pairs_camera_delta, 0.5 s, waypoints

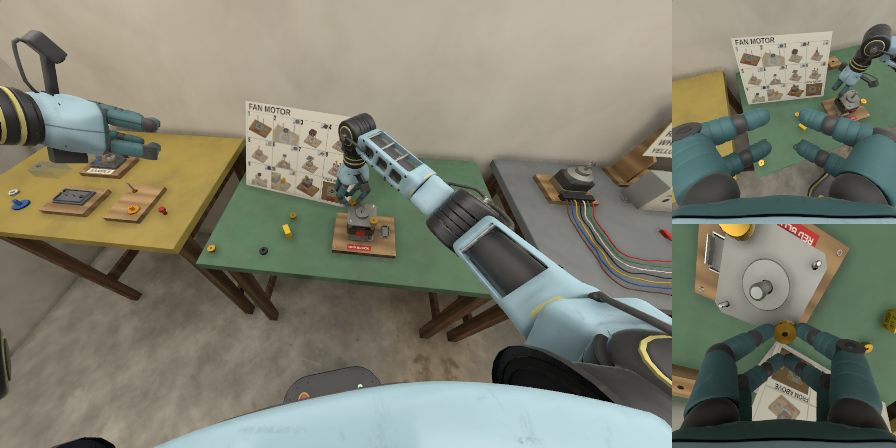R 47 -82 699, -1 61 79, -95 24 -20, 19, tips 18 -16 130, 19 19 131, -19 5 127, -19 -6 127. L -302 -152 376, 35 -24 90, 90 34 -26, 24, tips 19 20 109, 19 -20 109, -19 -20 109, -19 20 109. Base. Camera 1444, 0 -61 -79

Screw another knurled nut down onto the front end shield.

R: position x=+10 y=-2 z=+2 rotation rx=-0.3 ry=+18.9 rz=+24.6 grip=-1 thumb thumb_x=+0 thumb_y=-2 thumb_z=+0 index index_x=+0 index_y=+1 index_z=+0 middle middle_x=+0 middle_y=+2 middle_z=+1 ring ring_x=+0 ring_y=-2 ring_z=+1 | L: position x=+0 y=+0 z=+1 thumb thumb_x=+0 thumb_y=+0 thumb_z=+0 index index_x=+0 index_y=+0 index_z=+0 middle middle_x=+0 middle_y=+0 middle_z=+0 ring ring_x=+0 ring_y=+0 ring_z=+0 | base forward=+0 left=+0 turn_left=+0.0
